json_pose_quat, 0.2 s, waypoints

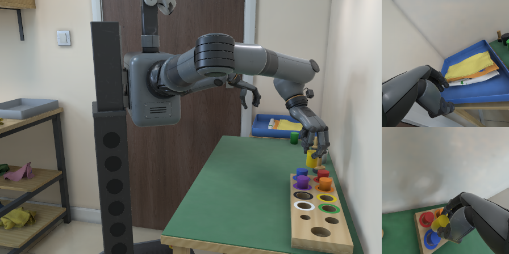R 450 -443 877, 0 0 -100, 17 -98 0, 26, tips 17 25 123, 25 69 124, 6 66 124, -14 43 56. L 571 244 876, 17 -1 -99, -99 4 -17, 37, tips 17 -20 124, 26 -73 125, 6 -73 125, -15 -73 121. Base. Camera -157 -1297 1220, 26 93 -26, 96 -27 -1
{"right": {"position": [0.450, -0.443, 0.877], "rotation": [0.002, 0.996, 0.087, 0.000], "gripper": 0.026, "thumb": [0.017, 0.025, 0.123], "index": [0.025, 0.069, 0.124], "middle": [0.006, 0.066, 0.124], "ring": [-0.014, 0.043, 0.056]}, "left": {"position": [0.571, 0.244, 0.876], "rotation": [0.058, -0.689, 0.720, -0.059], "gripper": 0.037, "thumb": [0.017, -0.020, 0.124], "index": [0.026, -0.073, 0.125], "middle": [0.006, -0.073, 0.125], "ring": [-0.015, -0.073, 0.121]}, "base": [0.000, 0.000, 0.000]}

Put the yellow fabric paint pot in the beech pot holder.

{"right": {"position": [0.440, -0.486, 0.876], "rotation": [0.002, 0.995, 0.102, 0.003], "gripper": 0.011, "thumb": [0.018, 0.035, 0.121], "index": [0.025, 0.063, 0.123], "middle": [0.006, 0.063, 0.123], "ring": [-0.013, 0.043, 0.056]}, "left": {"rotation": [0.058, -0.687, 0.722, -0.059], "middle": [0.006, -0.074, 0.125]}, "base": [0.000, 0.000, 0.001]}
